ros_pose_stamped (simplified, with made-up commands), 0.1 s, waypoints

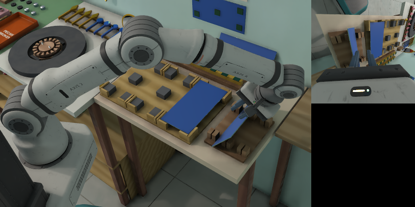R 248 -563 136, 26 51 -82, 37 73 58, 24. Base. Camera -527 -578 962, 67 23 -71, 22 -97 -11
pose: {position: {x: 0.2483, y: -0.5633, z: 0.1363}, orientation: {x: 0.222, y: 0.927, z: 0.293, w: 0.071}}
gripper: {position: 0.0236}
base: {forward: 0.0000, left: 0.0000, turn_left: 0.000}

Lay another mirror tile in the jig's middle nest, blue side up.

pose: {position: {x: 0.2343, y: -0.5980, z: 0.1327}, orientation: {x: 0.222, y: 0.925, z: 0.302, w: 0.071}}
